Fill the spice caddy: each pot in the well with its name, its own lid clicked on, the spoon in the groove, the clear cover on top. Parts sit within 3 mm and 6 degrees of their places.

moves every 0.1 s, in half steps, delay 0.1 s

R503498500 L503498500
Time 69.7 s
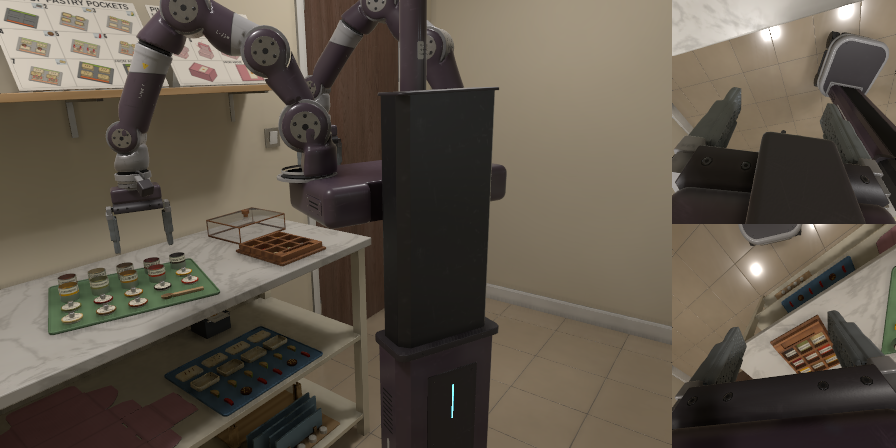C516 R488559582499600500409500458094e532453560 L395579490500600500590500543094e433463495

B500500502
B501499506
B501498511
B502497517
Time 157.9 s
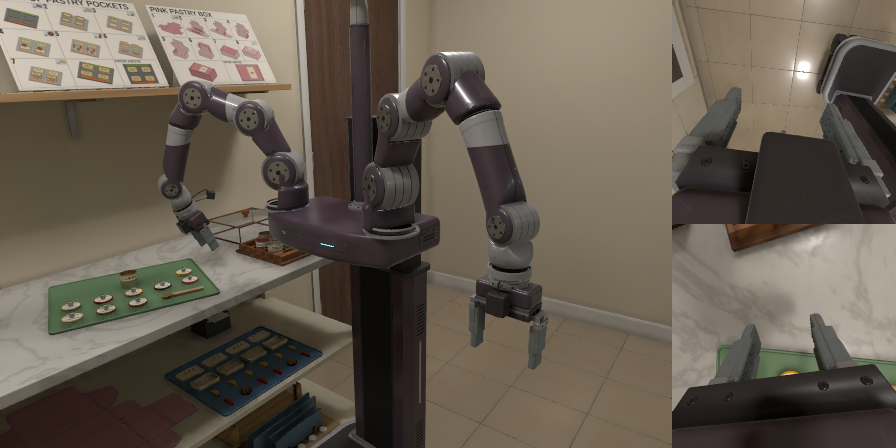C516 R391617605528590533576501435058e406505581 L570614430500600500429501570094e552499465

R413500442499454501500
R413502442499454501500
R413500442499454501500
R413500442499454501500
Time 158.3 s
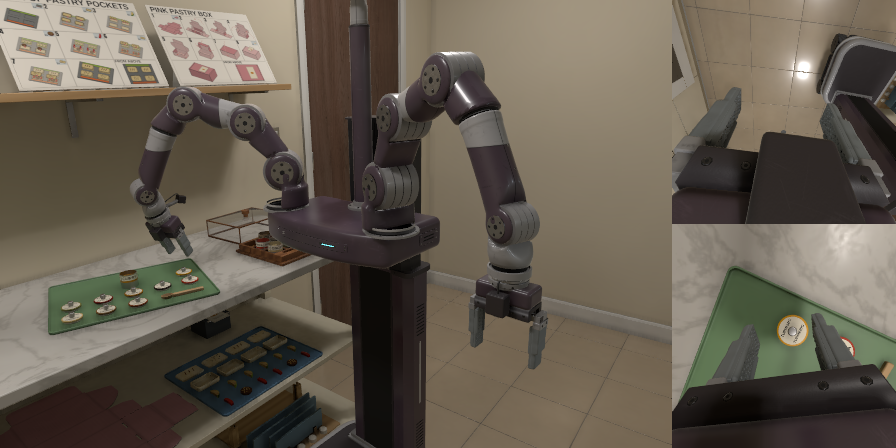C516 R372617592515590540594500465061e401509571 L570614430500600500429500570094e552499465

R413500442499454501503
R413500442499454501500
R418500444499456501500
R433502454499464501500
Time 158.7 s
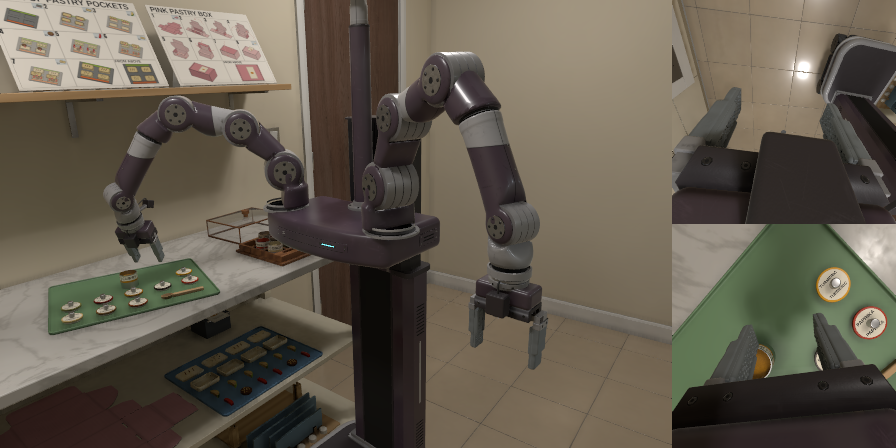C516 R353617580501590543600499499064e397515563 L570614430500600500429500570094e552499465

R452500469499474501500
R473498485499486501500
R493500496
hold
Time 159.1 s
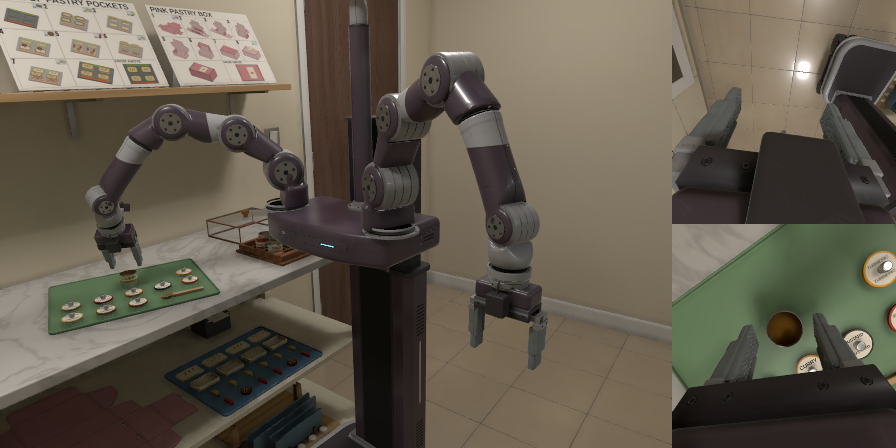C516 R344617573494590542599499515064e396518561 L570614430500600500429500570094e552499465

hold
hold
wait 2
R501498504
hold
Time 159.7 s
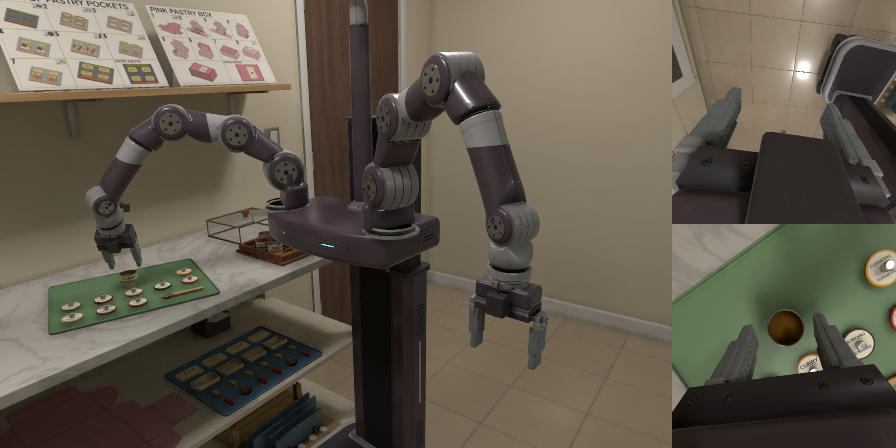C516 R344617574494590542599500515064e396518561 L570614430500600500429500570094e552499465

hold
hold
R501518501499498501500
R501536501
R500542503
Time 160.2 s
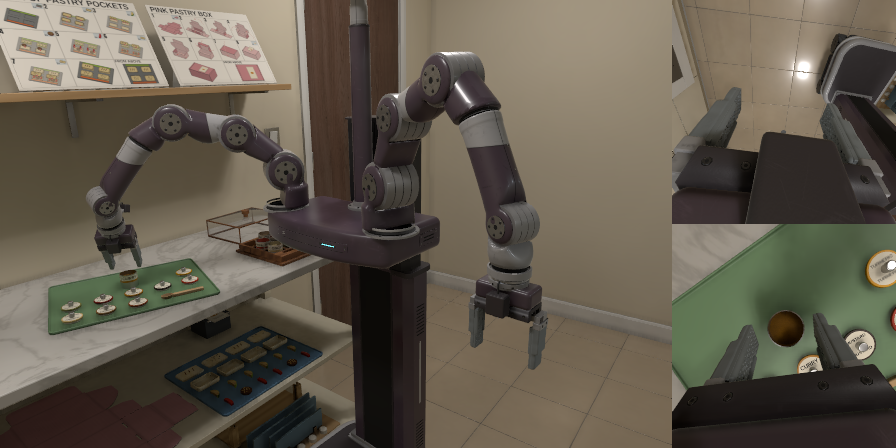C516 R344620574493591542599500516064e395520561 L570614430500600500429500570094e552499465

R500536503
R500520503
hold
hold
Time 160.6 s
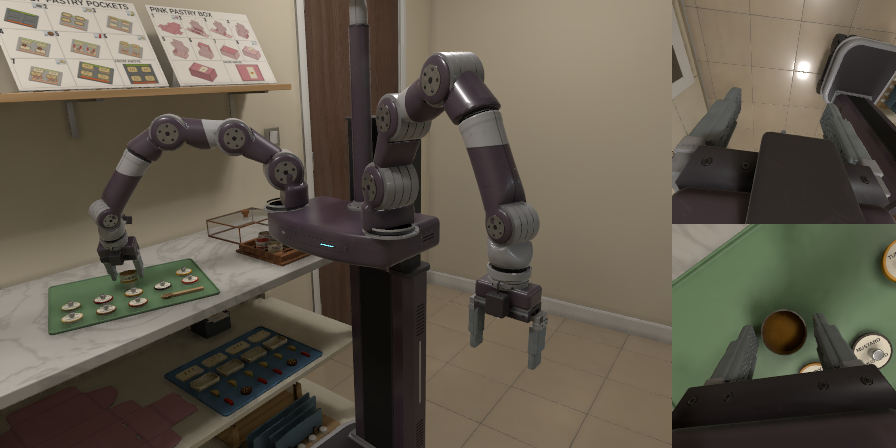C516 R344627574493591542599500516064e393524561 L570614430500600500429500570094e552499465

hold
R501498501500500500460
R501498501500500500460
R501498501500500500460
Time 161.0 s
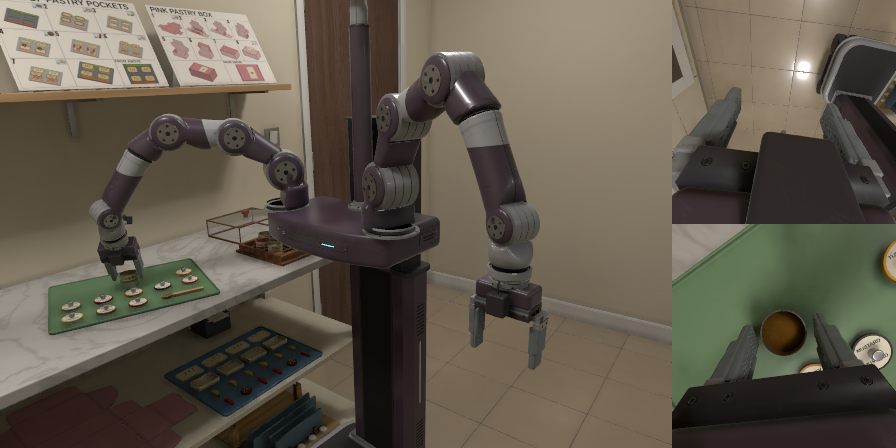C516 R344627574493591542599500516047e393524561 L570614430500600500429500570094e552499465

R501498501500500500490
R501494501500500500490
R504472504500502500490
R510446513500508500500
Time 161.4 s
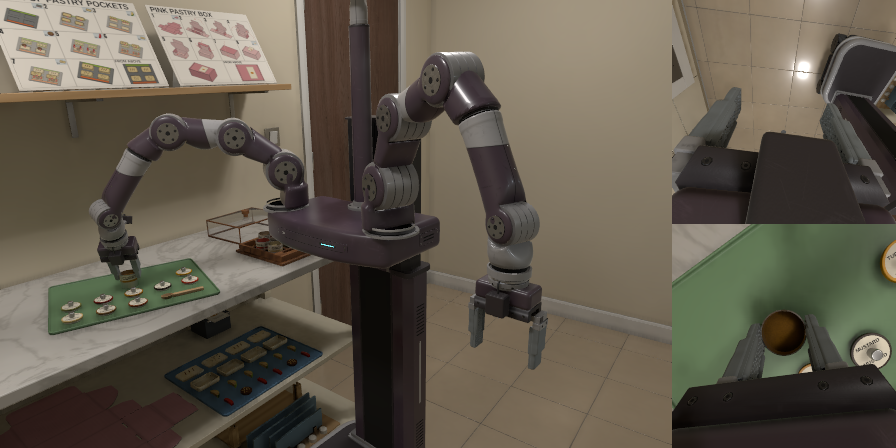C516 R344624574493591542599500515047e394522561 L570614430500600500429501570094e552499465

R527436530500518500500
R545438548500530500500
R560458565501542499500
R570480575500550497500
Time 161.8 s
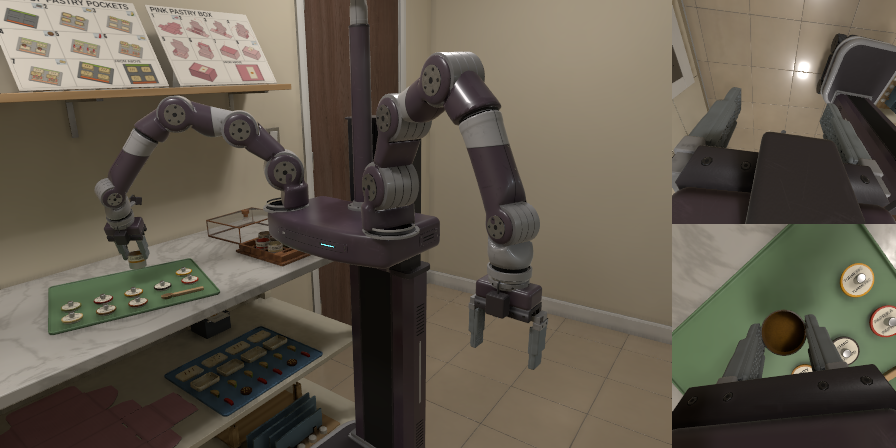C516 R353612584501591542600501494047e399511567 L570614430500600500429500570094e552499465

R574492579500552497500
R574496579501552499500
R575498577501554499500
R575498577501554499500
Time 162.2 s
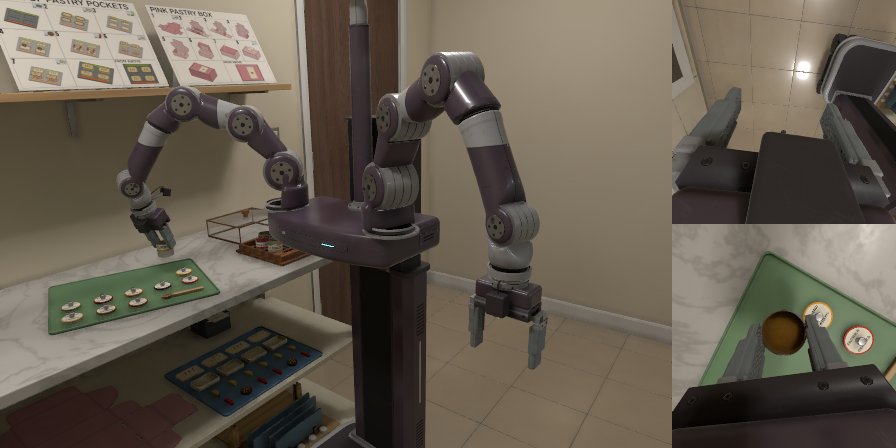C516 R369611601518591538589501455047e403506578 L570614430500600500429500570094e552499465

R575498577501552499500
R574498576501552499500
R572498575501554499500
R574500576501554499500
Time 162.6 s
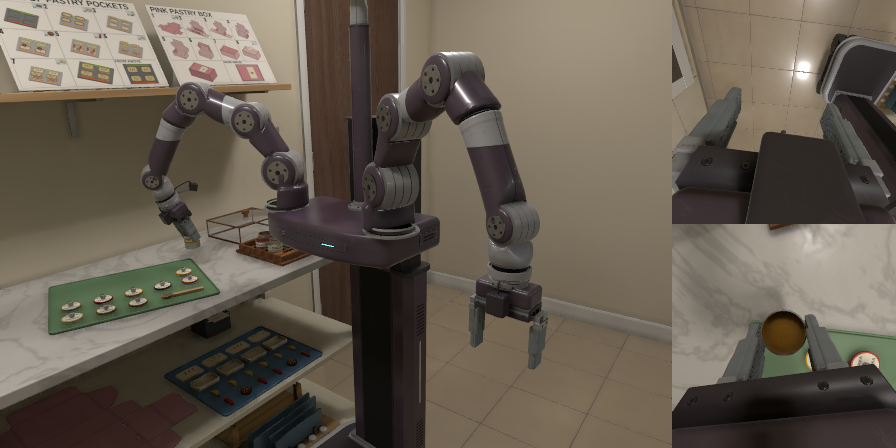C516 R385611617532591527565500424047e407504591 L570614430500600500429500570094e552499465

R572500575501552499500
R572498575501552499500
R571498573500552500500
R568498570500550500500
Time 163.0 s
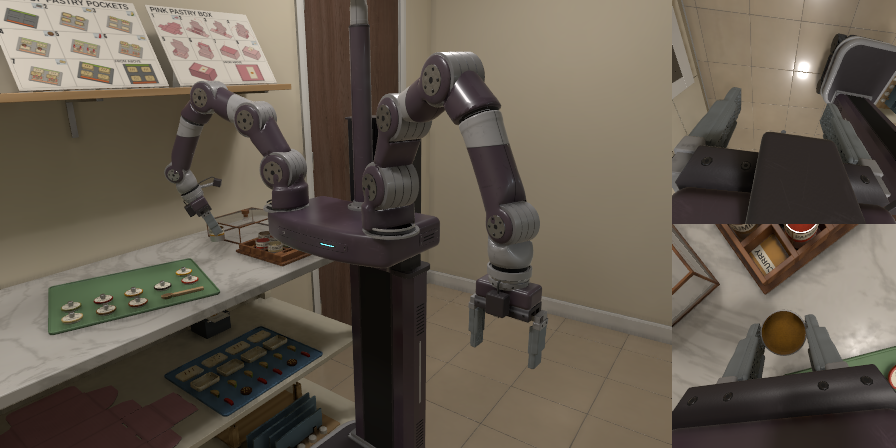C516 R401611634540591512530500404047e413504606 L570614430500600500429500570094e552499465

R555500558501540499500
R538500541501528499500
R521498521501516499500
Re494498511
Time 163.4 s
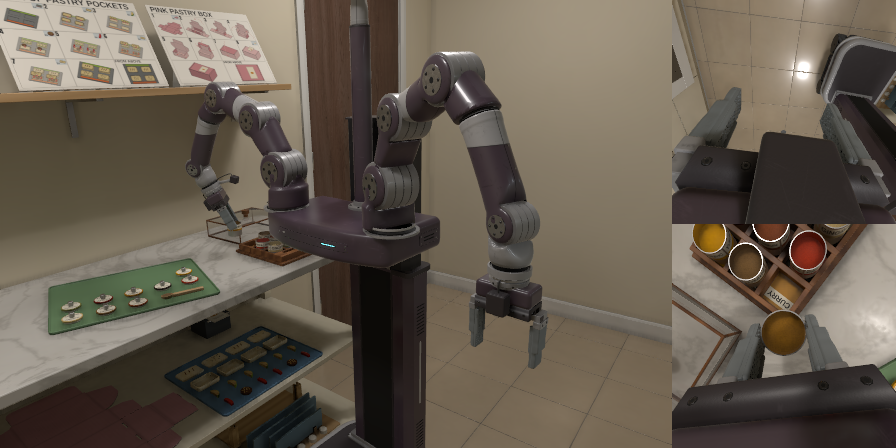C516 R410611643542591503507500400047e418504614 L570614431500600500429500570094e552499465

hold
hold
R524502501
R548508503
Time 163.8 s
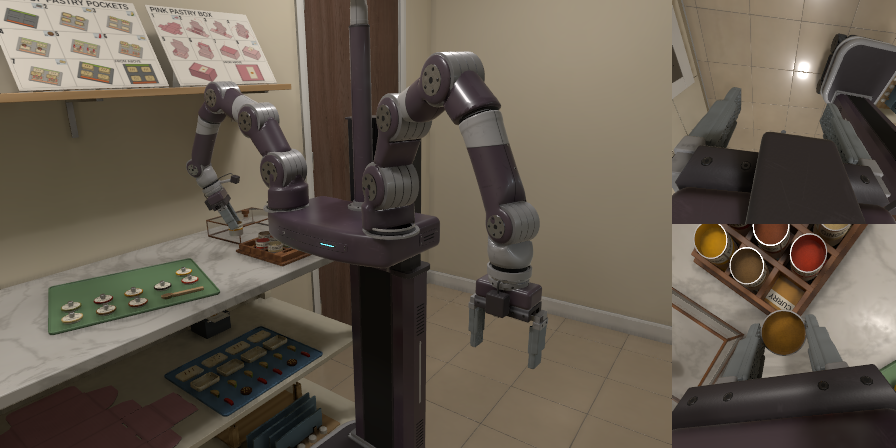C516 R412612643542591503507500400047e418504615 L570614430500600500429501570094e552499465

R555512501500502500500
R554518500
R533526501
R511534500
